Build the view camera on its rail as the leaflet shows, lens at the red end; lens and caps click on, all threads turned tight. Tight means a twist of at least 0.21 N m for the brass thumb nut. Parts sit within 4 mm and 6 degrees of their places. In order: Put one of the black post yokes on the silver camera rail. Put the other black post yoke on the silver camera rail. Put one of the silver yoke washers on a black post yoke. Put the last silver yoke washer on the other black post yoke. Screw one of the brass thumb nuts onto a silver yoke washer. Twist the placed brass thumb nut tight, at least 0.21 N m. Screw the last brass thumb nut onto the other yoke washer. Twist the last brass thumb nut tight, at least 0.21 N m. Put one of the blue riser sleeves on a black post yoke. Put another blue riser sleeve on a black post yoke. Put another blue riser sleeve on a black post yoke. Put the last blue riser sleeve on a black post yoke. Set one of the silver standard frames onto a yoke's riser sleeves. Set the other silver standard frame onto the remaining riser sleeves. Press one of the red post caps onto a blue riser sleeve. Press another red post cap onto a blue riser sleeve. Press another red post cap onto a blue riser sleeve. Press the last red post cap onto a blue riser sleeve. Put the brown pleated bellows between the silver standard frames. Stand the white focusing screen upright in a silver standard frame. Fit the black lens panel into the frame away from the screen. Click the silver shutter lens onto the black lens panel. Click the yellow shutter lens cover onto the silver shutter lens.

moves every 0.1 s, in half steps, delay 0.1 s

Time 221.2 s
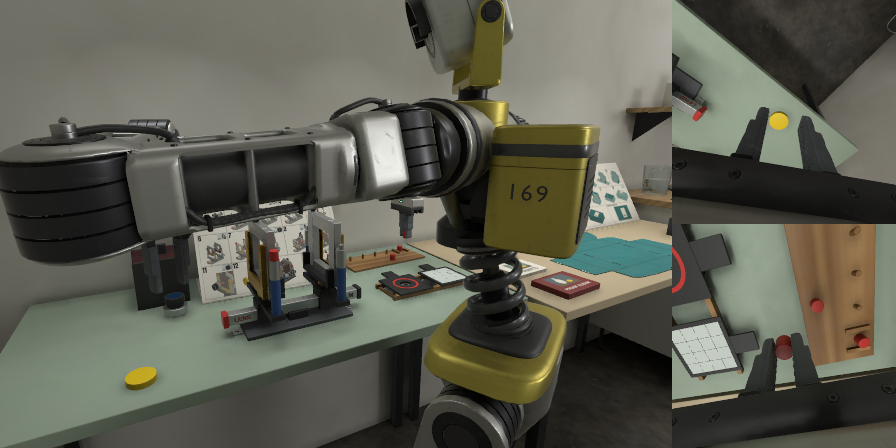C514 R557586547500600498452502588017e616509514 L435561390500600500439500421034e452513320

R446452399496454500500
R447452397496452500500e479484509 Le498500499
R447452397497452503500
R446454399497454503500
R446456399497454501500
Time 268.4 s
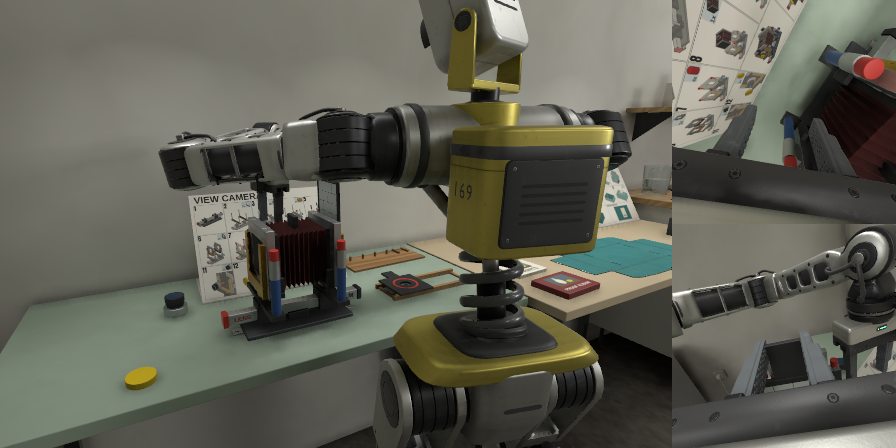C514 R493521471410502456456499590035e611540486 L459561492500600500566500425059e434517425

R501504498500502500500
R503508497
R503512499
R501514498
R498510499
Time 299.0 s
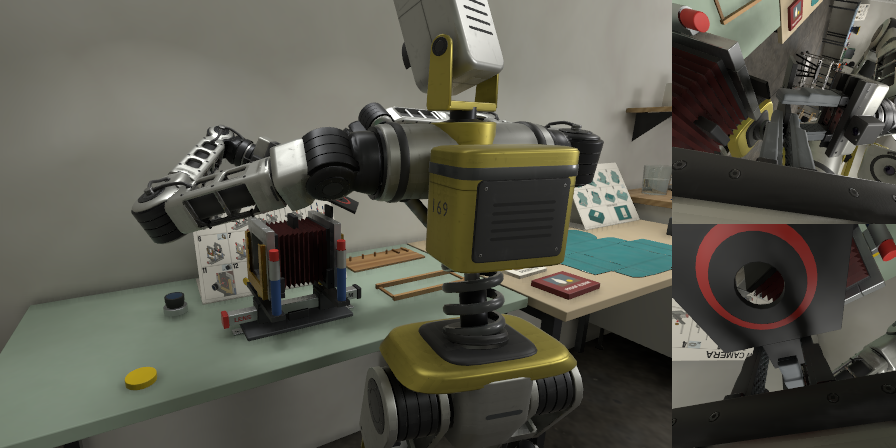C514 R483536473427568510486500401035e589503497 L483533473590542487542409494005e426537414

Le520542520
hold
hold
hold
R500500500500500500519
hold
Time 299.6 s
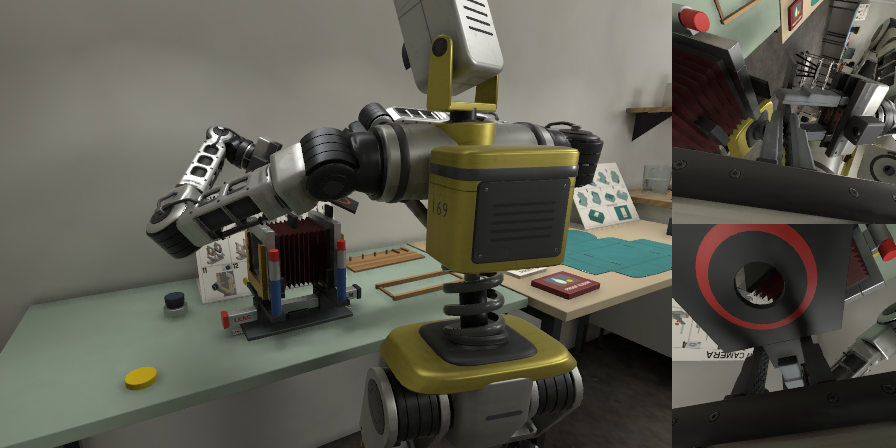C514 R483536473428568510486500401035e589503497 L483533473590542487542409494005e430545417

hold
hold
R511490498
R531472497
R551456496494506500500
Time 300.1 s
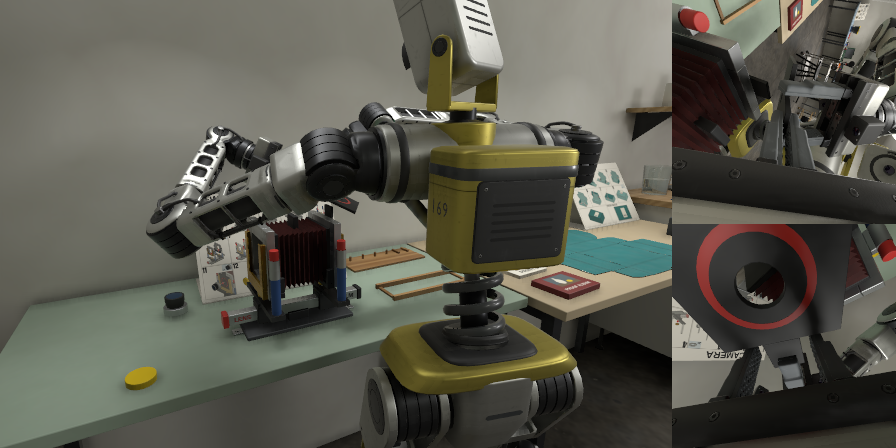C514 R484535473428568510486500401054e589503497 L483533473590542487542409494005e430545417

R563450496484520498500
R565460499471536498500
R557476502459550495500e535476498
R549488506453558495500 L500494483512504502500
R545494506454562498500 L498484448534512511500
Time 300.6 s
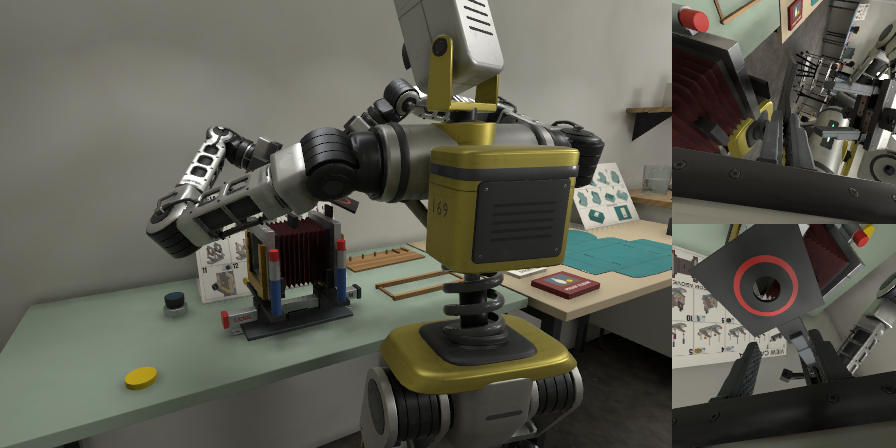C514 R499525473431572513462481410054e600497497 L483532473590542487542409494005e430545417

R543498505456564498500 L497476422551520517500e475460429
R540496507455564500500 L497470416561526521500e478454423
R540498508457564501500 L496468426562530523500e487464444
R540500508459566502500 L492466435562534528500e493476463
R538500508461566502500 L489466445560538529500e492464471
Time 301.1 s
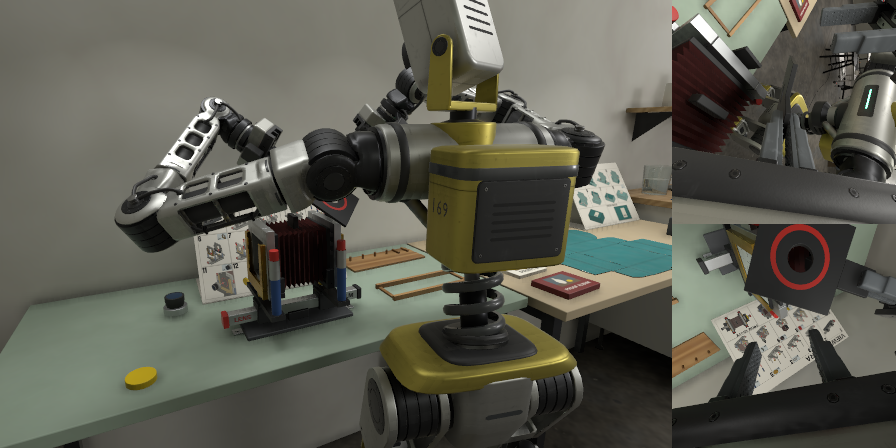C514 R511523475442579519422452460054e606494497 L482526455580560495549431448005e425536402

R538500508460566504500 L486466456557542530500e491454479
R537502510462568505500 L483466470553548530500e490442486
R539502510464570506500 L479466481547552533500e490428481
R539502510466570506500 L474472490541552533500e498404459
R539502510467570507500 L474474495534550528500e511378431
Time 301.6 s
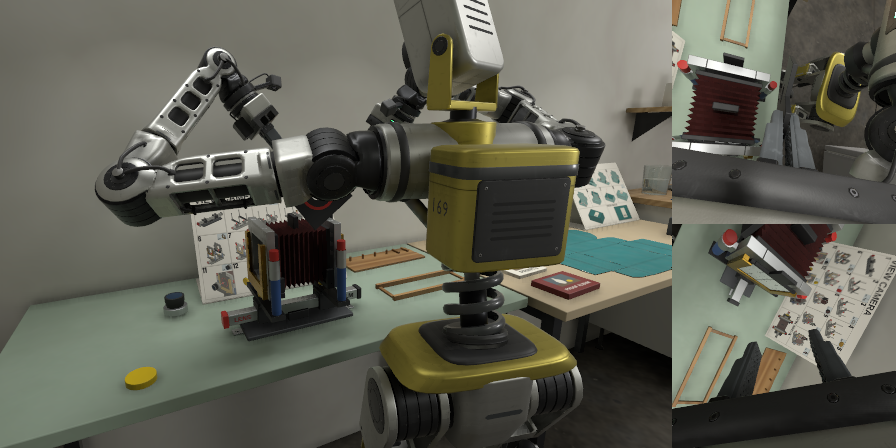C514 R521524477452585523422447532054e611491496 L478517445558581503530482406005e423522396

R538502508468570505500 L474478501530552528500e525372434
R540504508469570508500 L470478506529558530500
R539504510471570508500 L464482510524564533500
R539504510471572508500 L463484514522568532500
R540504508471572508500 L460488515518570532500
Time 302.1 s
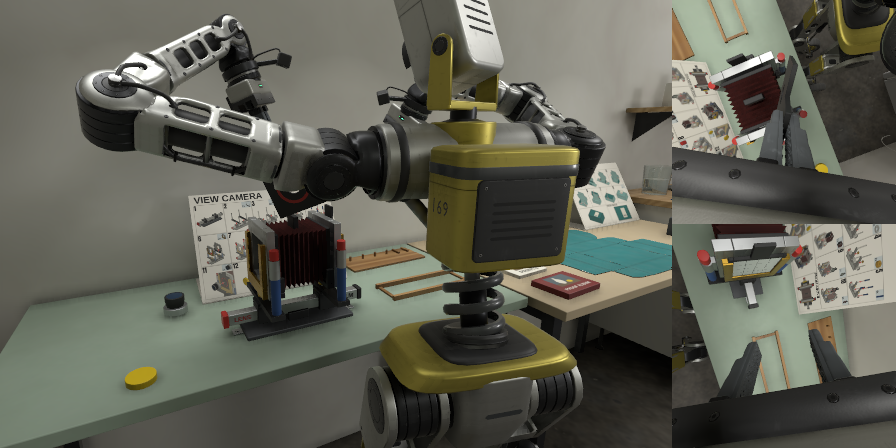C514 R532524479462589526465460585054e617489494 L470511446535594503479511403005e428494384

R540504508473572509500 L459492517514570531500
R541504511476574508500e530486488 L458498521510570530500
R541504511478574509500 L456508522506572530500e519458507
R541504509477574511500 L461526518502562524500e522460493
R544506508479574511500 L474546512500542517500e507490494
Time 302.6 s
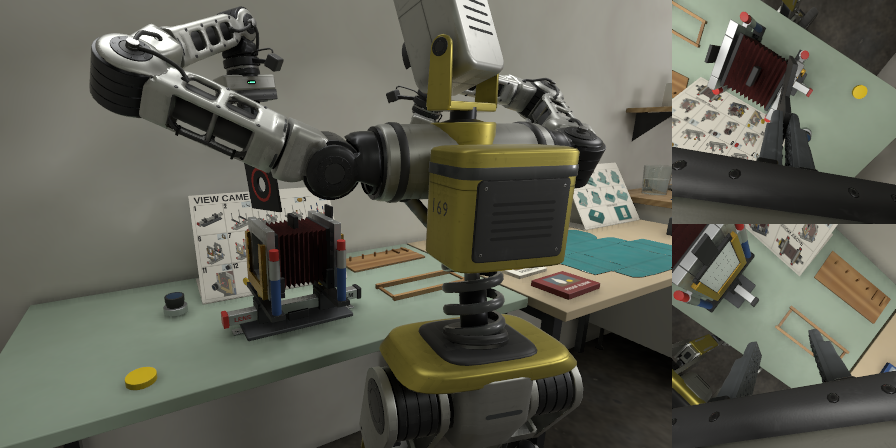C514 R542525482473593526532483593054e624487492 L459510451508600500421506439005e432482387

R543506510479574509500 L486558508501524509500e489522500
R543506510479574509500 L495558502
R545508511481574510500 L500540500500502500500
R548508509482574508500 L501518498
R550508510482574508500
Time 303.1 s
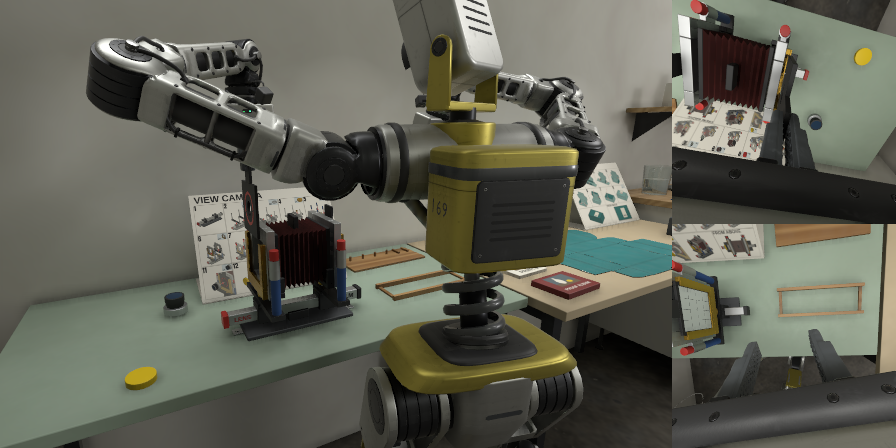C514 R554527485481595524585504552054e634487488 L455523452500600500410500457005e430486387

R550508510484576509500
R551510511484576509500 L502498501
R554510510485576507500
R557512508485576507500
R559514509485574507500e548510469
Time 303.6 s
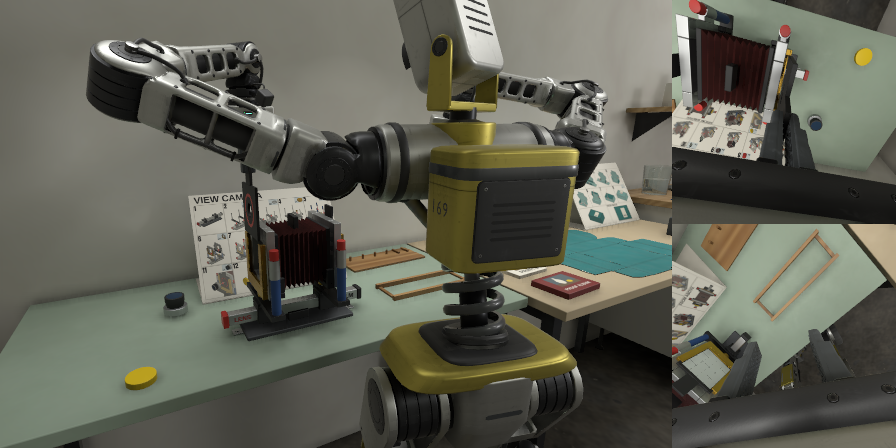C514 R568530487489597520597515482054e645489483 L455524452500600500410500457005e430486387

R563514509485574507500
R567516508485576505500
R574520508484576503500
R580522509484576503500
R588524510484576503500
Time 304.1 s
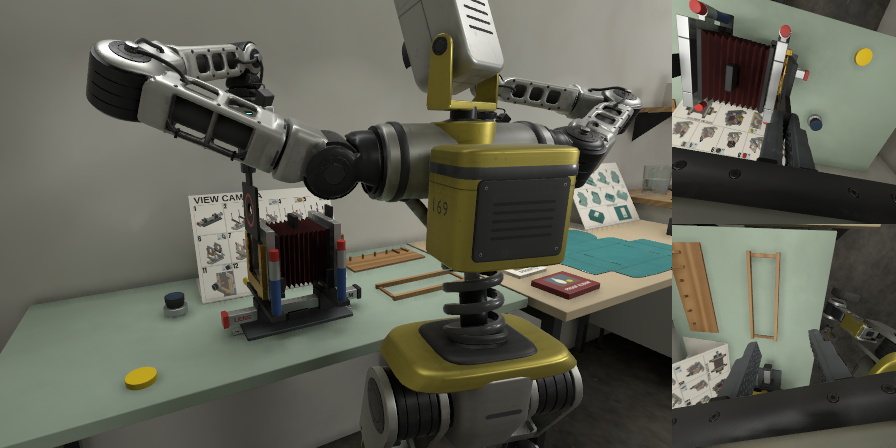C514 R586534489494599511561512422054e659495473 L455524452500600500410500457005e430486387

R598530507485574501500
R602532506486572497500
R600532506489568494500
R576524503494552493500
R536512501
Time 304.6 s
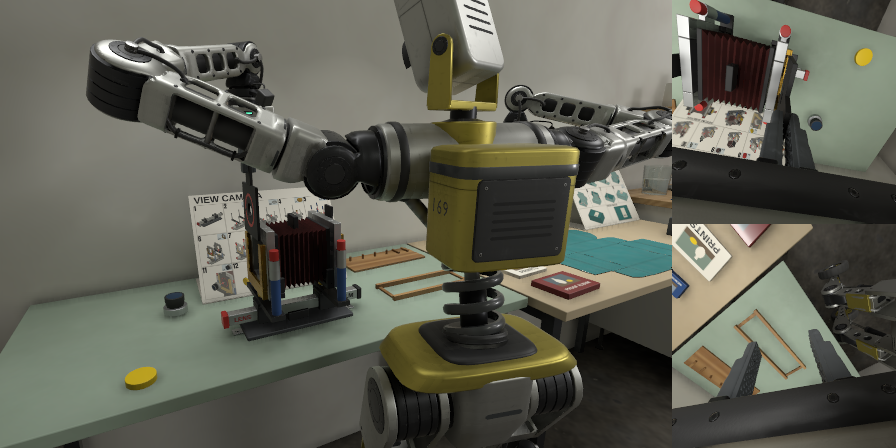C514 R612542491498600500496500400054e673507456 L455524452500600500410500457005e430486387

R508502501501504498500
hold
hold
L506502502
L509506505502500501500
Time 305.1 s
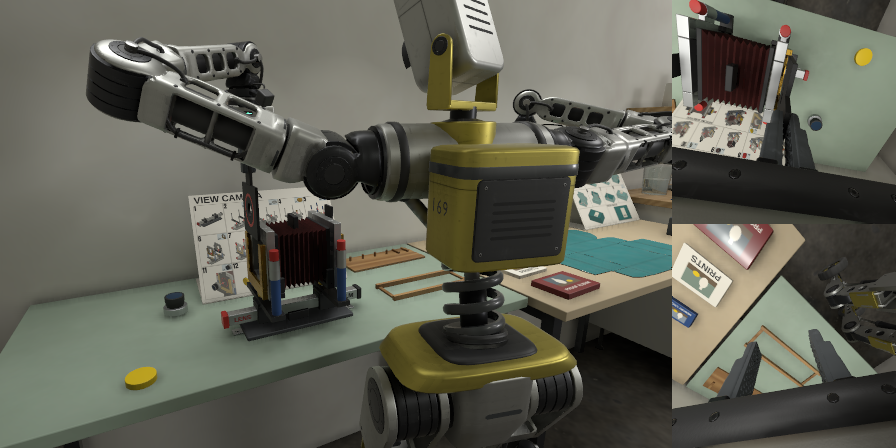C514 R617543491500600500486500401054e674509453 L455524452500600500410500457005e430486387

L507512505
L502514501
L500510500
L500504500
hold
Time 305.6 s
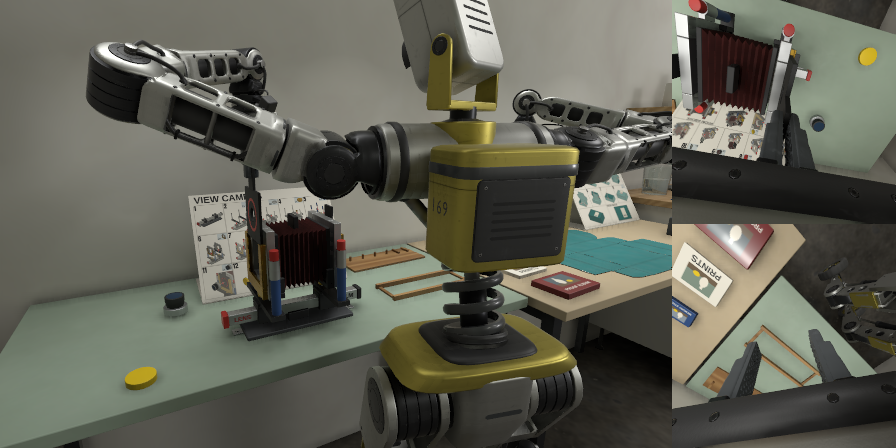C514 R617543491500600500486500401054e674509453 L456527453499600500410500457005e430486387

hold
L500522500
L500548500
L498562499
L498564499
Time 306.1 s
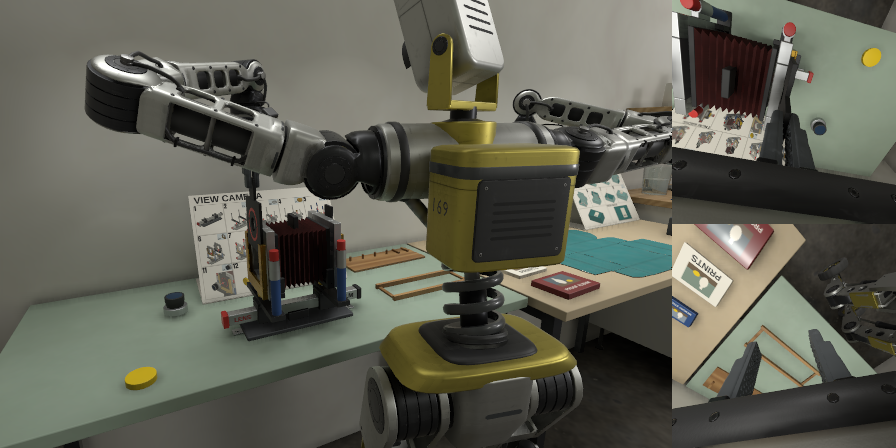C514 R617543491500600500486500401054e674509453 L456533453499600500410500457005e428490388

L500566500
L500562500e490542503
L500550500e496516492
L501534498e501500492
L501516498
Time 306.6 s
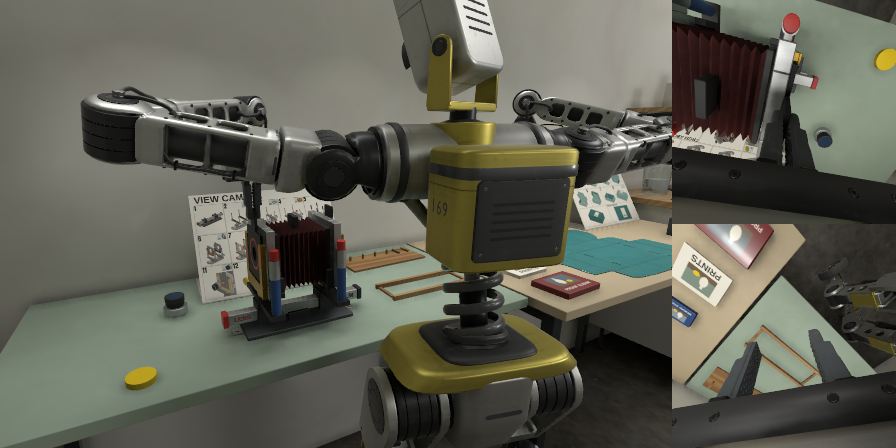C514 R617543491500600500486500401054e674509453 L456549453499600500410500457005e425501388

hold
hold
L500500500500500500540
L500500500500500500540
L500500500500500500537
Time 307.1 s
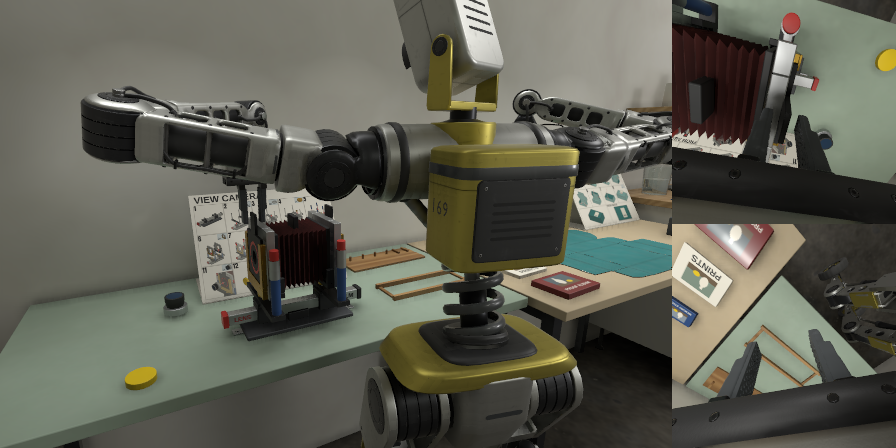C514 R617543491500600500486500401054e674509453 L456551453499600500410500457041e425501388

hold
hold
hold
L500496500
L500474500
L497452501
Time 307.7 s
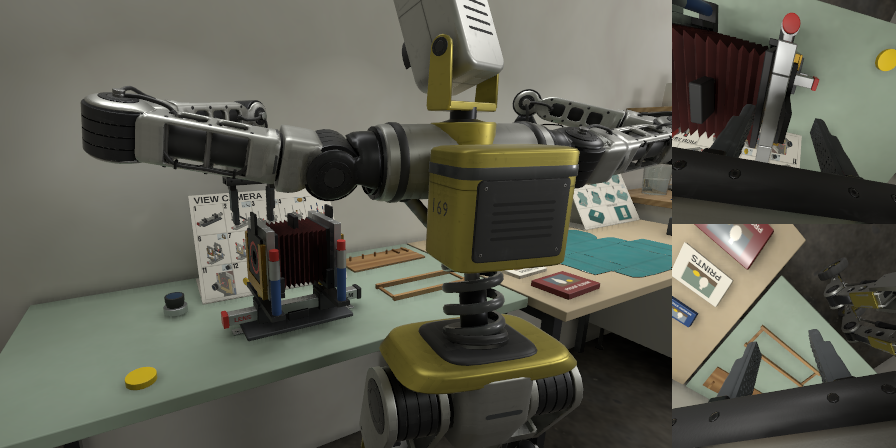C514 R617543491500600500486500401054e674509453 L456550453499600500410500457063e425501388

L485454505
L470472510502496501500
L444502524503490503500
L419526534506486507500e496520500
L403548536508484507500e496524494
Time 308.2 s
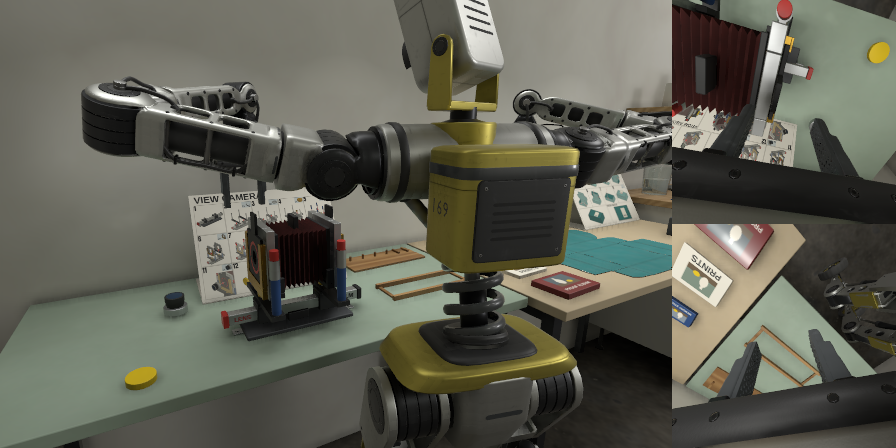C514 R617543491500600500486500401054e674509453 L449542456498600502411499454063e426499388

L397562536511480511500e498518495
R500500500 L396572533513476511500e500506496
L398578532514476514500e499504497
L404586528516476515500
L410594524518474515500
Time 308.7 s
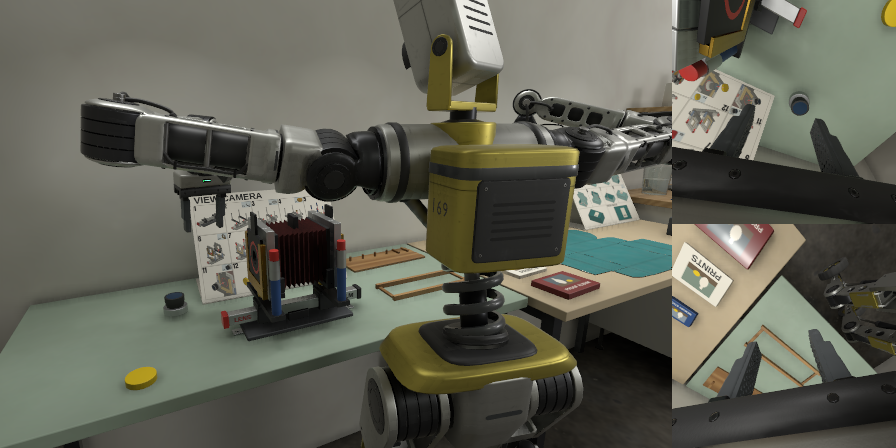C514 R617543491500600500486500401054e674509453 L422559465489599510422498437063e425503387

L419600523518476515500
L430604521517480513500
L449602515514486509500
L468588511508492507500
L486554508
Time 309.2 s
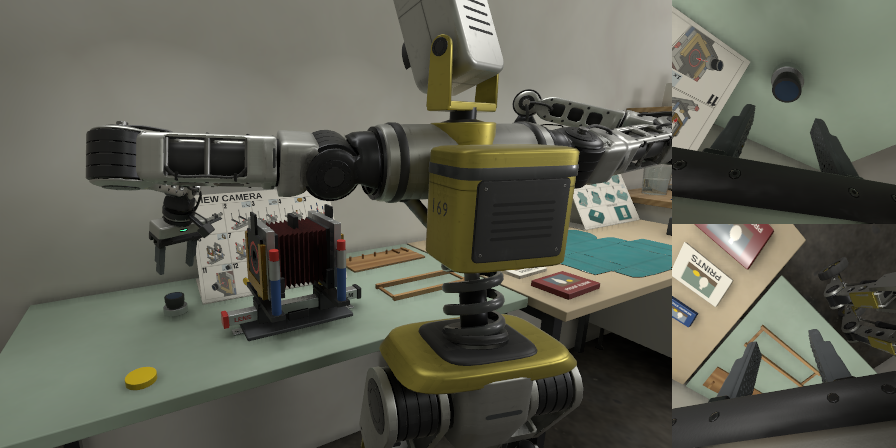C514 R617543491500600500486500401054e674509453 L402586470475595520436500423063e423513391

L497520503
hold
hold
hold
L499522502
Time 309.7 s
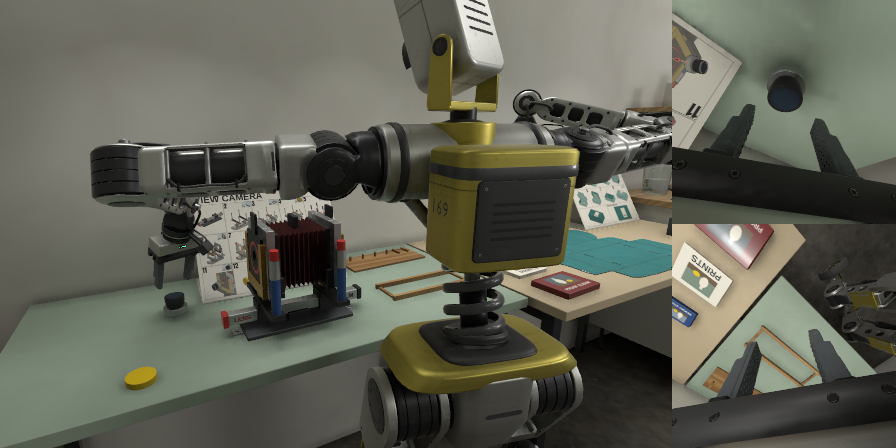C514 R617543491500600500486500401054e674509453 L401592471474594521437499423063e423518392

L497542503
L496552505
L496548505
L497538503502500501500
L497526501
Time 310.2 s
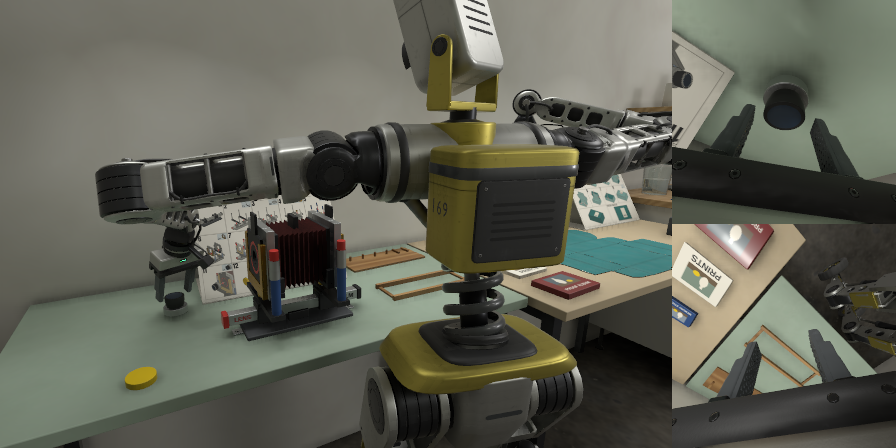C514 R617543491500600500486500401054e674509453 L400602472474594521437499423063e424525394

L499514502
hold
hold
hold
L500500500500500500460
L500500500500500500460
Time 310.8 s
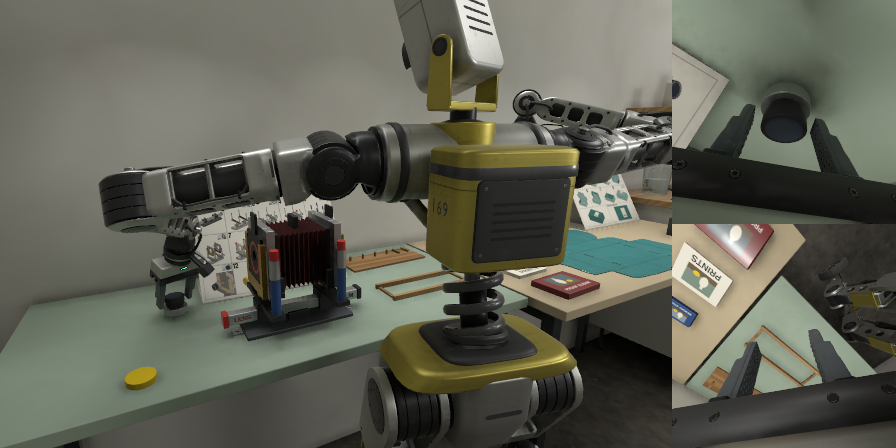C514 R617543491500600500486500401054e674509453 L399606473473594522437500422063e424528394

L500500500500500500460
L500500500500500500490
L500486500501500498490
L500462500501498498490
L507440494499492487500
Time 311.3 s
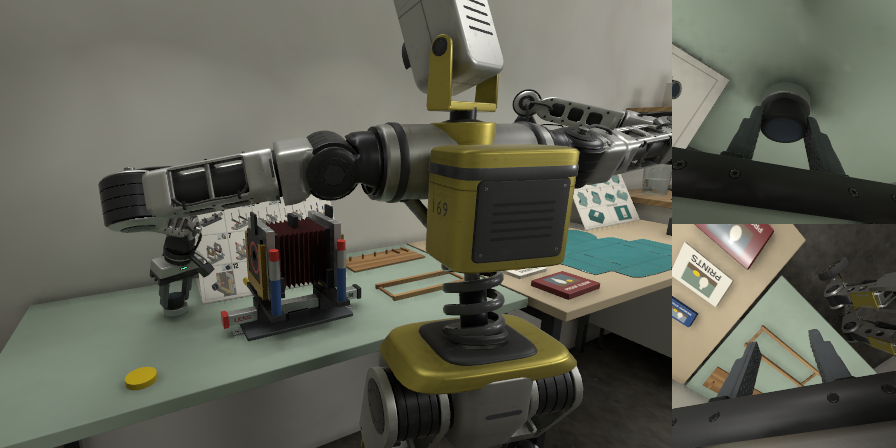C514 R617543491500600500486500401054e674509453 L399605472474594521437500422044e424527394

L519432484497484467500
L531438475497474452500
L539448465494466442500
L546456457491462439500
L552460453489460438500
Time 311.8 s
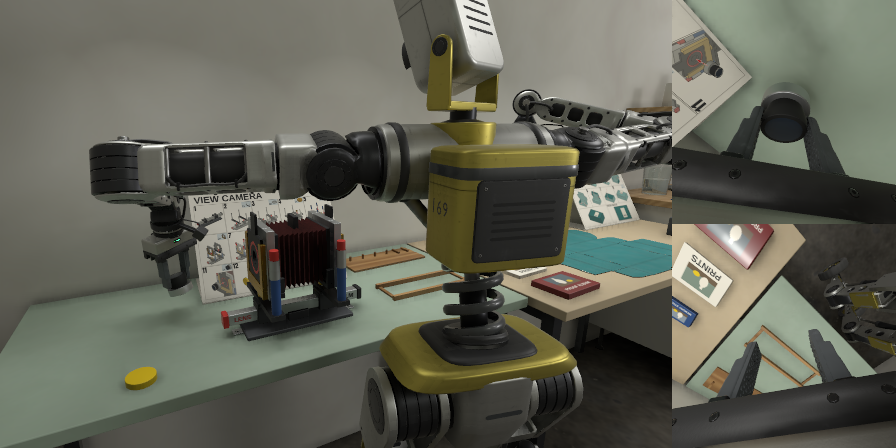C514 R617543491500600500486500401054e674509453 L405590467502599516455515412044e423516391

L557464451488460440500
L557466451490458441500
L559468452492458441500
L560468454495460440500
L563468457496462437500
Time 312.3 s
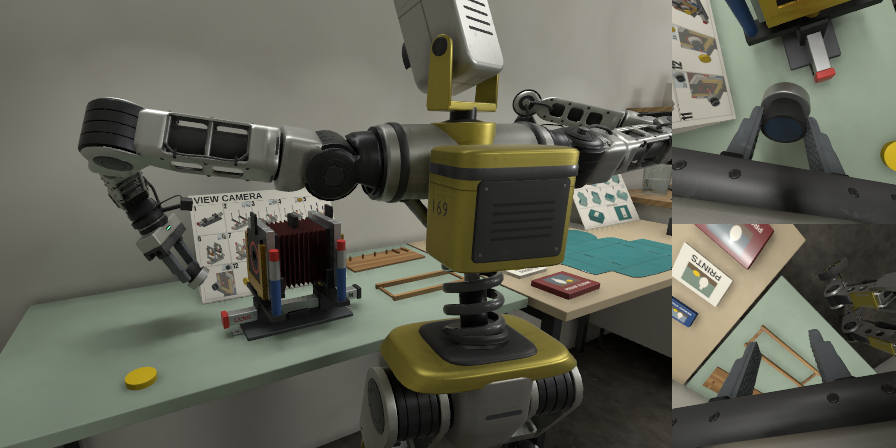C514 R617543491500600500486500401054e674509453 L420580455548586518501520402044e425502387

L563470464499464434500
L567472474501468434500
L571474486501476434500
L566480499501484447500
L556490510501492468500
